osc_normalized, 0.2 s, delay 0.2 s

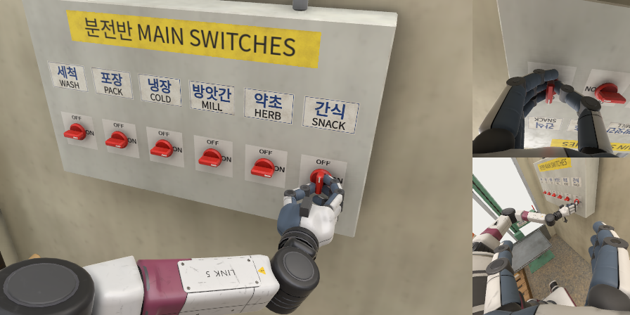R 334 -67 1440, 41 86 -29, 85 -48 -23, 126, tips 0 -75 145, 23 74 147, 0 74 147, -23 74 147. L 707 321 1217, 100 0 1, 0 100 -4, 6, tips 0 11 143, 23 1 140, 0 -12 146, -23 -13 146. Camera 66 250 1656, 81 29 -51, 34 -94 0

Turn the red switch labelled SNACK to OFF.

[0.000, 0.000, 0.000, 0.000, 0.000, 0.000, -1.00, 0.000, 0.000, 0.000, 0.000, 0.000, 0.000, 0.000, 0.000, 0.000, 0.000, 0.000, 0.000, -0.020, 0.003, 0.001, 0.045, -0.004, -0.001, 0.85, 0.000, 0.060, 0.021, 0.000, -0.010, -0.002, 0.000, -0.039, 0.007, 0.000, -0.044, 0.007]
